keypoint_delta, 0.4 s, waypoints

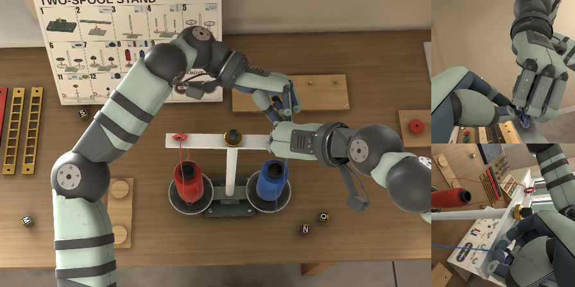R 112 781 289, 3 90 43, -100 -1 8, 0, tips 15 33 90, 17 41 92, 5 37 58, -8 34 52. L 111 762 310, 39 57 -72, -88 47 -11, 0, tips 12 -35 106, 14 -43 105, 6 -37 59, -8 -34 53. Base. Camera 1935, -1 94 35, 100 1 0

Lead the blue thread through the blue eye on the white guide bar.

R500500500500501499500501499t500501500i500497498m500500499r500500500 L501495511501501500501501500t500494498i501504499m500500500r500500500
